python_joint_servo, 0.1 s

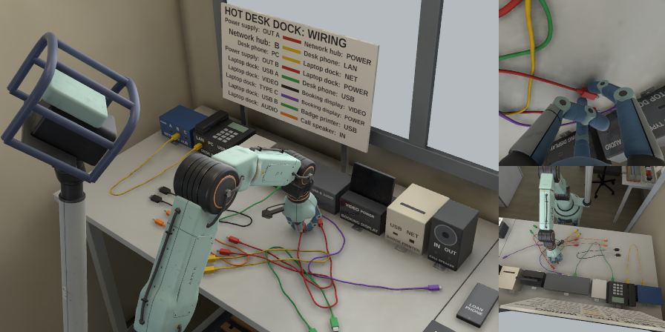R joints -4 14 95 6 45 -29, 550 57 15, 20 11 -97, 86 46 23, 28, tips 0 29 102, 16 10 147, -16 10 147. Torso joints 41. Base. Camera -488 -768 1179, 59 57 -58, 66 -75 -7
arm.servo_j([-0.065, 0.239, 1.663, 0.111, 0.791, -0.503])
arm.gripper.move(0.028)
arm.move_thumb(0.000, 0.029, 0.102)
arm.move_index(0.016, 0.010, 0.147)
arm.move_middle(-0.016, 0.010, 0.147)
torso.move(0.041)
base.move(0.000, 0.000, 0.000)

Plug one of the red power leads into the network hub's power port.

arm.gripper.move(0.017)
arm.move_thumb(0.000, 0.028, 0.102)
arm.move_index(0.008, 0.005, 0.147)
arm.move_middle(-0.008, 0.005, 0.147)
